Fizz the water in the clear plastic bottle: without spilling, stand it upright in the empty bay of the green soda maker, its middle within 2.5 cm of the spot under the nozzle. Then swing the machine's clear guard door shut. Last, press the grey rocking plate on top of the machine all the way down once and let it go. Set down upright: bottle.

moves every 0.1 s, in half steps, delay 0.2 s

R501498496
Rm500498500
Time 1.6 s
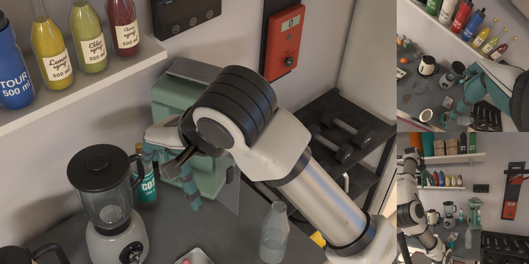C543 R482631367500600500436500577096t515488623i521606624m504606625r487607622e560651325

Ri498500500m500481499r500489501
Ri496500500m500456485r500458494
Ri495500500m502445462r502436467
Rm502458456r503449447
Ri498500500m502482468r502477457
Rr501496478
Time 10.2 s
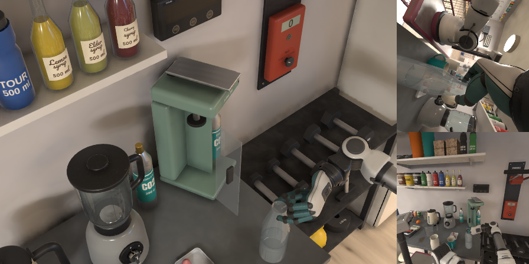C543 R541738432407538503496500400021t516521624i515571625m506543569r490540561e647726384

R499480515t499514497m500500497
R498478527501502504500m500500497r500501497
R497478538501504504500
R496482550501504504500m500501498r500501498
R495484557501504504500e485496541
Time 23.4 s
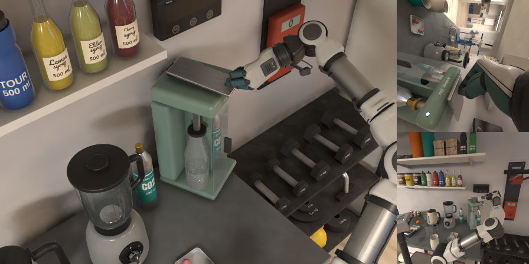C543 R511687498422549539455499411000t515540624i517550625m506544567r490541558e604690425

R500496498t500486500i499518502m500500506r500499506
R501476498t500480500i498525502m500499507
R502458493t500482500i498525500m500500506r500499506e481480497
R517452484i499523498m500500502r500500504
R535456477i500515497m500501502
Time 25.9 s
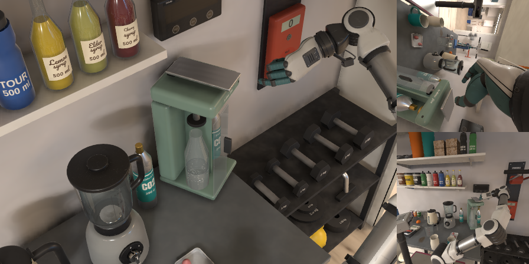C543 R533673487423550539455500411026t515518624i515575625m506543574r490540566e611685412

done
